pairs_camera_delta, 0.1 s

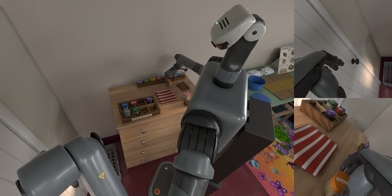R 205 -156 1359, -3 70 71, -95 20 -24, 54, tips 16 11 124, 27 82 125, 6 82 125, -13 40 67. L -255 218 426, -2 70 72, 89 33 -30, 96, tips 17 13 122, 29 -106 123, 6 -107 125, -18 -107 121. Base. Camera 920, 2 -70 -72

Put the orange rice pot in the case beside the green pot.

R: position x=+0 y=+0 z=+0 grip=-8 thumb thumb_x=+0 thumb_y=+4 thumb_z=+0 index index_x=+0 index_y=-5 index_z=+0 middle middle_x=+0 middle_y=-5 middle_z=+0 ring ring_x=+0 ring_y=+0 ring_z=+0 | L: position x=+0 y=+0 z=+0 | base forward=+0 left=+0 turn_left=+0.0
